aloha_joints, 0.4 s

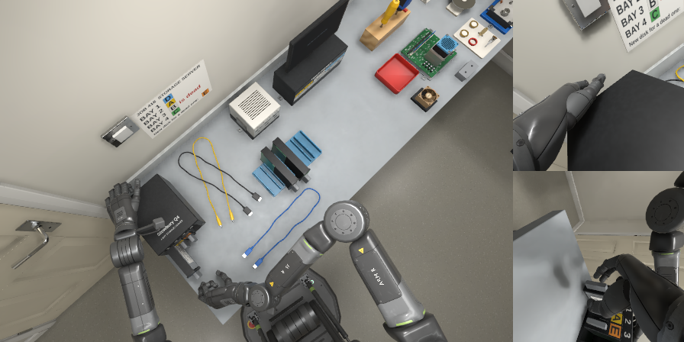R joints 88 10 -118 112 10 -43 32, 391 130 65, 69 13 -71, -17 98 1, 41, tips 15 19 124, 24 74 125, 6 75 126, -10 40 66, -22 39 60. L joints 58 20 -38 57 32 -46 22, 735 201 107, 30 -14 -94, -95 1 -30, 0, tips 65 -96 80, 23 -80 105, 5 -84 111, -13 -78 106, -32 -69 91. Torso joints 340. Base. Camera 420 -53 1069, 19 -12 -97, -54 -84 0
[1.018, 0.344, -0.658, 0.991, 0.557, -0.811, 0.377, 0.00, 0.065, -0.096, 0.080, 0.023, -0.080, 0.105, 0.005, -0.084, 0.111, -0.013, -0.078, 0.106, -0.032, -0.069, 0.091, 1.539, 0.176, -2.057, 1.960, 0.178, -0.753, 0.567, 0.42, 0.015, 0.019, 0.124, 0.024, 0.074, 0.125, 0.006, 0.075, 0.126, -0.010, 0.040, 0.066, -0.022, 0.039, 0.060, 0.340, 0.000, 0.000, 0.000]

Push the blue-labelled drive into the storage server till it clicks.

[1.021, 0.342, -0.658, 0.984, 0.559, -0.809, 0.374, 0.00, 0.065, -0.096, 0.079, 0.023, -0.080, 0.105, 0.005, -0.084, 0.111, -0.013, -0.078, 0.106, -0.032, -0.068, 0.091, 1.535, 0.172, -2.051, 1.833, 0.210, -0.637, 0.519, 0.42, 0.015, 0.019, 0.125, 0.024, 0.074, 0.125, 0.006, 0.075, 0.126, -0.010, 0.040, 0.066, -0.021, 0.040, 0.060, 0.339, 0.000, 0.000, 0.000]
